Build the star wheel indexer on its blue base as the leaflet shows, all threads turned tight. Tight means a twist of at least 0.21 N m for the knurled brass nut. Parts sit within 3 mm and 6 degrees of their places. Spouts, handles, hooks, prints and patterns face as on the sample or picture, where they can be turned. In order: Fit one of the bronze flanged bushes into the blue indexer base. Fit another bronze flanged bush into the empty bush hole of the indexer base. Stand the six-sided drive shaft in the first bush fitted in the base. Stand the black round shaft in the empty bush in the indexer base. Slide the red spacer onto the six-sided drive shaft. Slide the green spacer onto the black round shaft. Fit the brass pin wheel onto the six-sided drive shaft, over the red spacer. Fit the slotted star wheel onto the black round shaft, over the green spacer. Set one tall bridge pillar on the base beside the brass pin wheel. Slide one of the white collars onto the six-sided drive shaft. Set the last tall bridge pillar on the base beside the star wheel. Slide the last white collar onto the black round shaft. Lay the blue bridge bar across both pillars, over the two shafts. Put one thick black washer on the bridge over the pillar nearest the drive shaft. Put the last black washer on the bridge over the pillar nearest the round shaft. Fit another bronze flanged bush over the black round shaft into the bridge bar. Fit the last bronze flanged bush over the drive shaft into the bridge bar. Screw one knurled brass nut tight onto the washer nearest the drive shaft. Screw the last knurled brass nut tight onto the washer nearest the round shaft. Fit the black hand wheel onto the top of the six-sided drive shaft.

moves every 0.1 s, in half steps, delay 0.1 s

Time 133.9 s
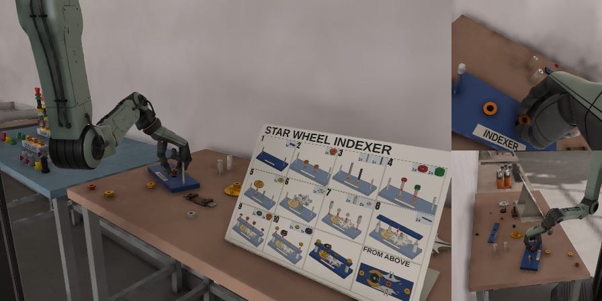C516 R454599546500600500593500537016t520537648i531572650m508573650r486552567e415552446

R498504499509500497500t502522493i498489496m500489495
R498508496518500495500t503527490i498486495m500486493
R500508493519500493500t503528490
R500508493518500495500
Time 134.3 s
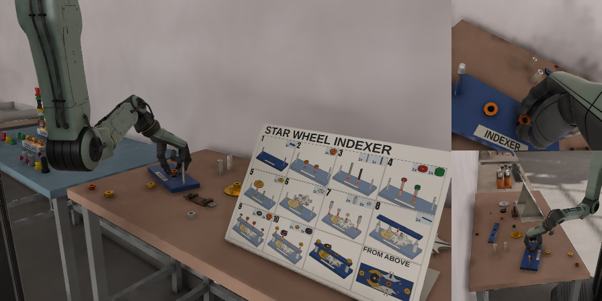C516 R454600546502600508593495537015t519538648i531572650m509573650r486552567e414552439

hold
R498506499503500499500
R500504500
R499502497
